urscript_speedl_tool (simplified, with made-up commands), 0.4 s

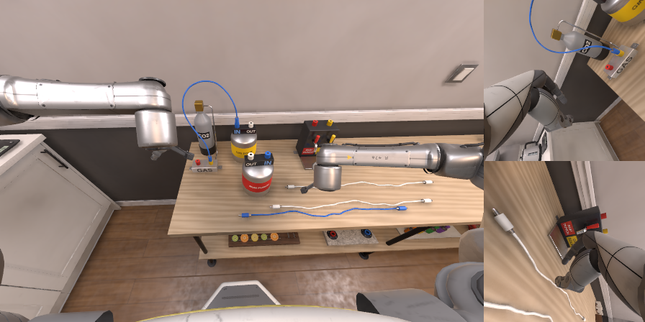R 363 572 422, 57 82 6, -4 -5 100, 17, tips 15 27 134, 17 74 135, 7 47 80, -11 43 71. L -287 381 393, -57 82 2, 4 5 -100, 17, tips 15 -28 134, 17 -74 136, 7 -47 80, -11 -43 71. Base. Camera 664, 0 73 68, 100 0 0

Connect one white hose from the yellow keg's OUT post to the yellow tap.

right: speedl(in_tool([0.001, 0.000, -0.002, 0.00, 0.00, 0.00]), a=5)
right: rq_move(214)
right: set_thumb([0.000, 0.000, 0.000])
right: set_index([0.000, 0.000, 0.000])
right: set_middle([0.000, 0.000, 0.000])
right: set_ring([0.000, 0.000, 0.000])
left: speedl(in_tool([-0.001, 0.000, 0.003, 0.00, 0.00, 0.00]), a=5)
left: rq_move(214)
left: set_thumb([0.000, 0.000, 0.000])
left: set_index([0.000, 0.000, 0.000])
left: set_middle([0.000, 0.000, 0.000])
left: set_ring([0.000, 0.000, 0.000])
set_base([0.000, -0.103, 0.000])
